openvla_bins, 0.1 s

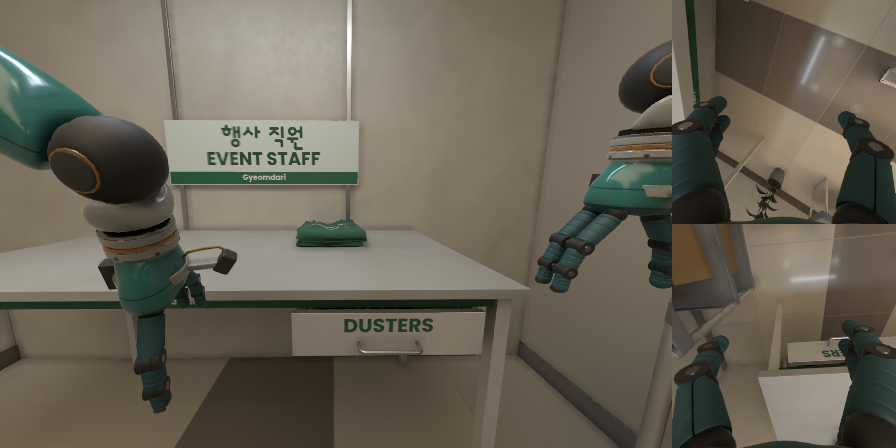R 357 70 296, 0 97 25, -100 0 1, 126, tips 0 -72 145, 12 71 147, -12 71 147. L -211 153 300, -10 88 46, 29 47 -83, 124, tips 0 71 145, 12 -70 147, -12 -70 146. Base. Head 0 9. Camera 1022, 0 -99 -15

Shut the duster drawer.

128 128 128 128 128 128 255 128 128 128 128 128 128 128 128 128 125 126 127 127 127 128 255 128 128 128 128 128 128 128 128 128 128 128 128 128 128
